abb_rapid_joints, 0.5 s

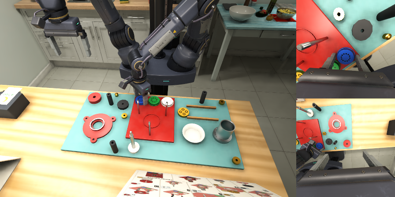R joints 4 6 9 83 -21 93 4, 408 -295 1172, 0 0 -100, 1 -100 0, 110. L joints -30 47 14 102 -33 51 21, 371 -59 902, 0 0 -100, -71 -70 0, 63. Torso joints 513. Base. Camera 912 59 1495, -67 -10 -73, -12 99 -3
T_ROB_R: MoveAbsJ [3.6,5.9,8.9,82.9,-20.7,92.7,3.8], vmax, fine, tool0;
T_ROB_R: g_MoveTo 110.0;
T_ROB_L: MoveAbsJ [-30.4,47.2,13.6,102.0,-33.0,50.9,20.9], vmax, fine, tool0;
T_ROB_L: g_MoveTo 63.4;
Set_torso [513.3];
Set_base [0.0,0.0,0.0];

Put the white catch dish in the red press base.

T_ROB_L: MoveAbsJ [-29.3,40.5,16.0,100.1,-29.8,58.4,16.6], vmax, fine, tool0;
Set_base [-0.1,-0.1,0.0];
